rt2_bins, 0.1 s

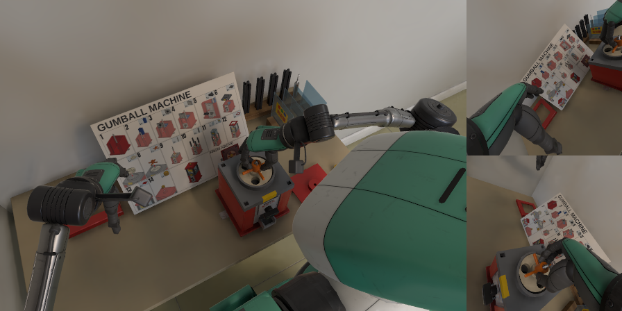R 411 -26 217, 3 4 -100, 76 65 5, 19, tips 15 30 123, 24 63 125, 5 64 124, -10 43 56, -22 42 51. L 431 300 316, 0 0 -100, -91 42 0, 96, tips 15 16 121, 21 -108 123, 4 -110 123, -13 -111 119, -28 -108 100. Base. Camera 58 255 925, 48 -29 -83, -50 -86 1

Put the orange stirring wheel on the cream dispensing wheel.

0 129 127 133 128 128 128 195 128 127 128 128 128 128 128 129 128 128 128 128 128 128 128 128 128 128 128 128 128 0 128 128 128 128 128 128 128 128 128 128 128 128 128 128 128 128 128 128
